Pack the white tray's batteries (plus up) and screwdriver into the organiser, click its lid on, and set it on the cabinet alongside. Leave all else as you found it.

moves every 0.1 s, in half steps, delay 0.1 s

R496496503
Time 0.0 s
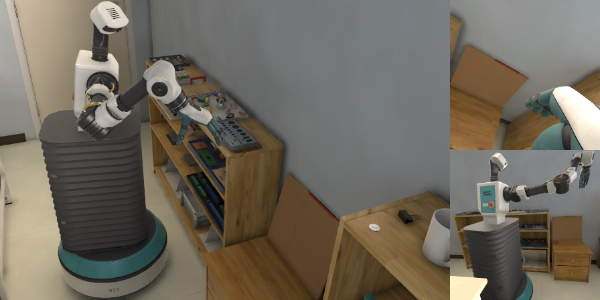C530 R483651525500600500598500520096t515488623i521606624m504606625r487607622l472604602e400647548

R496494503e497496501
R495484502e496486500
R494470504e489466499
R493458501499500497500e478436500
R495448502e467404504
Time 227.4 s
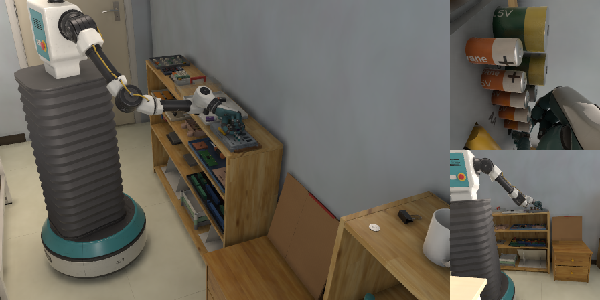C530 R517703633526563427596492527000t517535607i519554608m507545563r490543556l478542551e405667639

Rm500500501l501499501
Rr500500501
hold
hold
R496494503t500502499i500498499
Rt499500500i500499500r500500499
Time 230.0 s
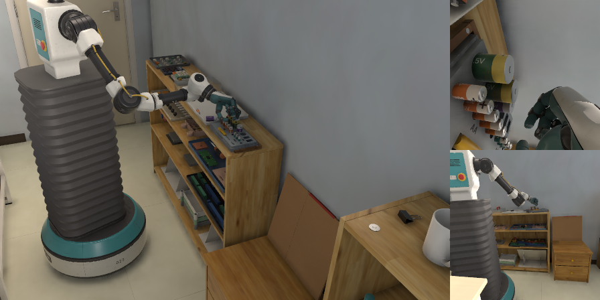C530 R510693644525563427596492526007t518531607i518563608m506543574r490540566l479539559e403668639

Rt500472517i497532516
Rt501463513i499536509
Rt499470504
Rt498483499i501511498
Rt497493498
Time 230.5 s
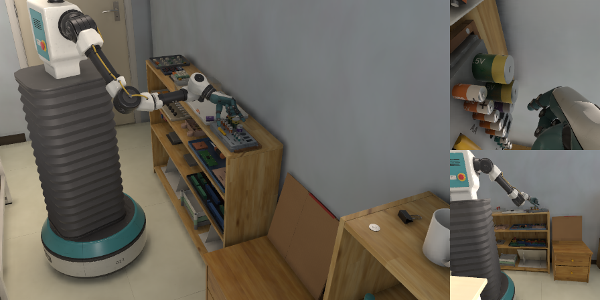C530 R510693645525563427596492526064t518494625i515603624m506543574r490540566l479539559e403668639

hold
Rt499499500
R497496501t499506501i499497500
R496484504501500503500t500518502i500489501
R493468510503500508500t500516501i500490500
R483454525507502521500t500513500
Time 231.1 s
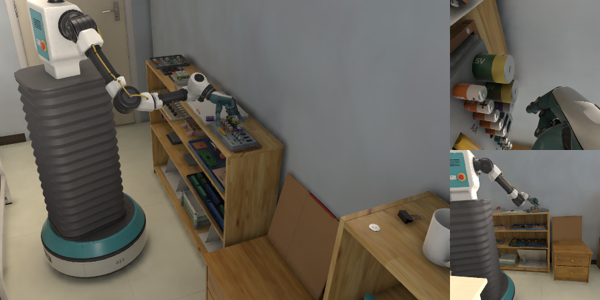C530 R510692645525563427596493526061t515494624i515597626m506543574r490540566l479539559e403668639

R470452541512502538500t500511500i500494499
R460460558519496552500t500514500i500490500
R456472565522492558500t500513500i500489500
R454486564526486560500t500511500i500489500
R455494563529482559500t500499500i500496500
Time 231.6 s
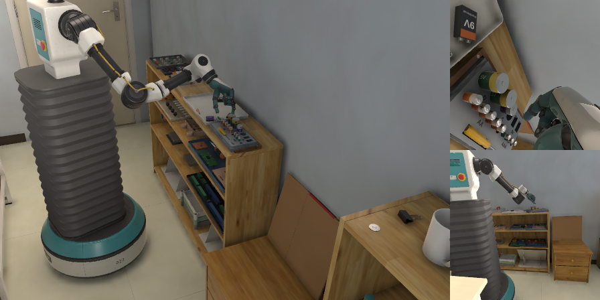C530 R503684655504576435594519529031t515516624i515581626m506543574r490540566l479539559e411664644

R454498560530476555500t500502499i500495499m500500499
R455502558531472549500t500502500i500495500m500500501
R456506556535468547500
R457510555536464545500t500501500i500499500m500500501
R458510553538462539500t500507499i500493499m500500498r500500499l500500499
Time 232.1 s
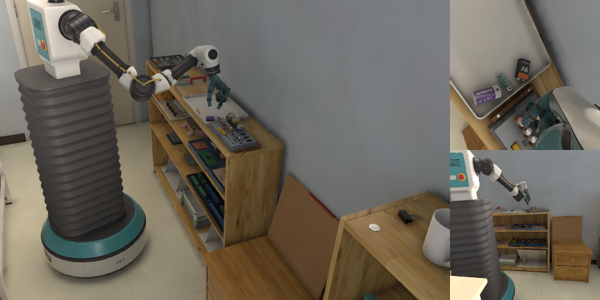C530 R492685670479586453569547555022t515521624i515573626m506543574r490540566l479539559e418658648

R458512553540462536500t500501500i500497500m500501500r499500500l500499500
R459514551542460532500t500506499i500493499m500500499r500500499l500500499
R460516549544458529500t500498500i500502500m500500501r500500501l500500501
R461520547546458525500r500500501
R461520547546458521500
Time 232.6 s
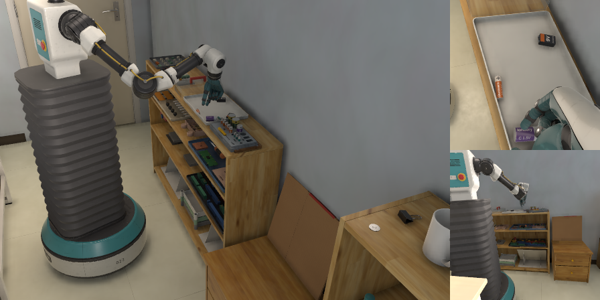C530 R482689683466590472531539587014t515526624i516567625m506543573r490540565l479539559e421655647

R461522546545458518500t500498501
R463522542545462513500i499501500
R470524532538468510500
R478524522526478506500
R487514513514488503500
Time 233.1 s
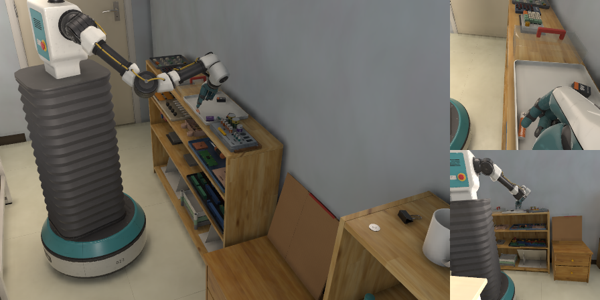C530 R473696694459591493496506600020t515522625i515571625m506543574r490540566l479539560e421655650

R493504505
hold
hold
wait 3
R496498498
hold
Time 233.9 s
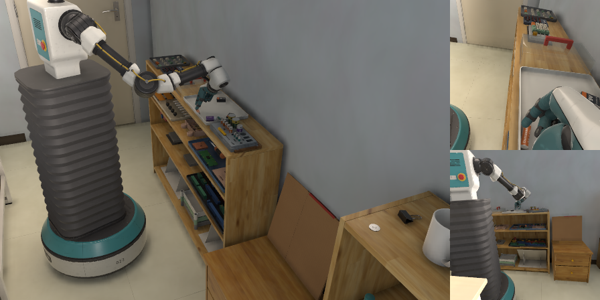C530 R472698696458591496491500600020t515522625i515571625m506543574r490540566l479539560e421656652

hold
hold
B501497500
B505487500
B511473500
B516461500
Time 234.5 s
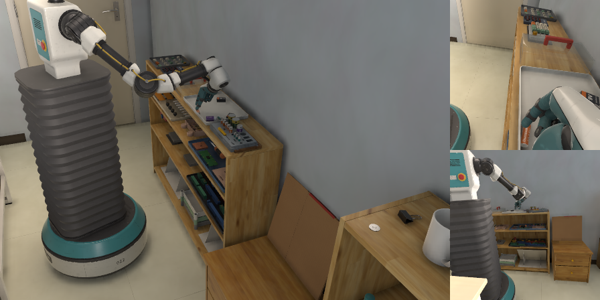C530 R473698695458591496491500600020t515522625i515571625m506543574r490540566l479539560e423656651

B518456500
B517459500
B512472500
B505487500
hold
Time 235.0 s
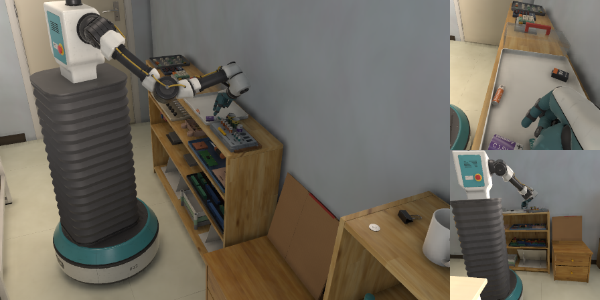C530 R493699684457590497491500600020t515522625i515571625m506543574r490540566l479539560e442656641

hold
R494494499
hold
hold
hold
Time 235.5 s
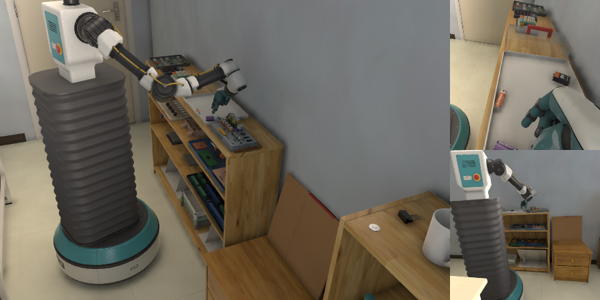C530 R492698685458591496491500600020t515522625i515571625m506543574r490540566l479539560e442656641

hold
hold
hold
hold
R496512491
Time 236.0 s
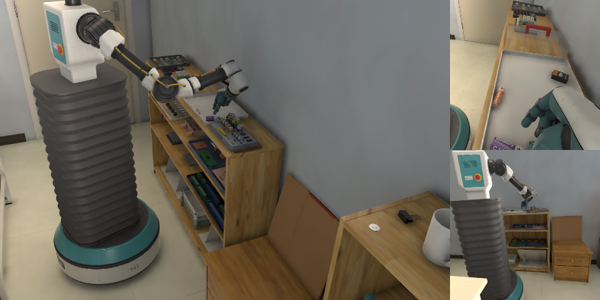C530 R493698685458591496491500600020t515522625i515571625m506543574r490540566l479539560e442656640

R494528486
R493534492
R496530504
R495524515
R495520515
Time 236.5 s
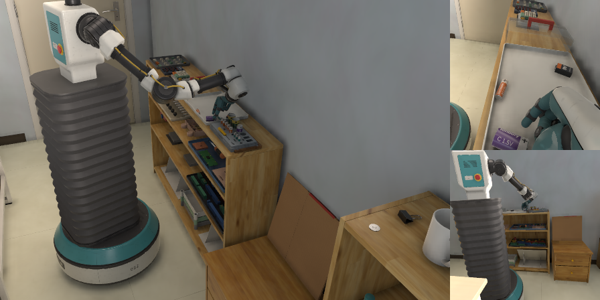C530 R492703683458591496491500600020t515522625i515571625m506543574r490540566l479539560e441658641

R496512509500498500500
hold
hold
hold
Rt500506500i500496501
hold
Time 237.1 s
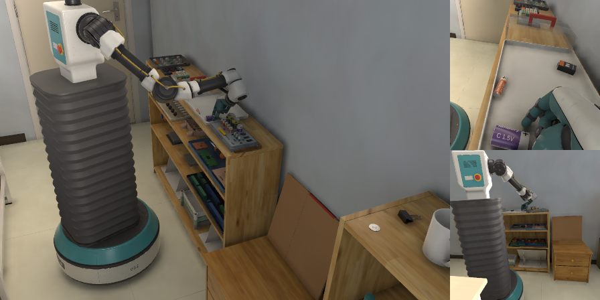C530 R492707685458591496490500600020t515522625i515571625m506543574r490540566l479539560e441658644

Rt500506500i500495500
Rt500506500i500493500
Rt500505500i500493500
Rt500502499i500497499
Rt500506498i501493498m500500499r500500499l500500499
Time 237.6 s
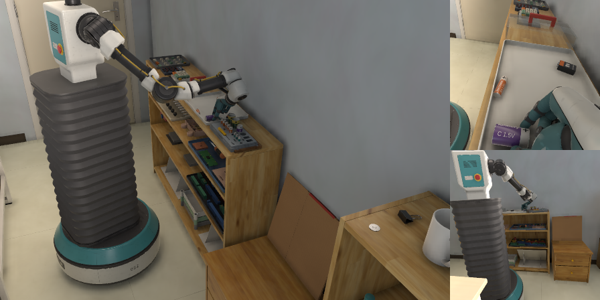C530 R492707685458591496490500600011t515529625i515566626m506543574r490540566l479539560e441658644

Rt501512496i502489496m500500497r500500497l500500497
R497494501t501515496i502487496l501500497
R497478501t501514496m500500497r500500497
R499460497496504498500t501514496i502487496m500500497r500500497l501501497
R506446487483512494500m500500497
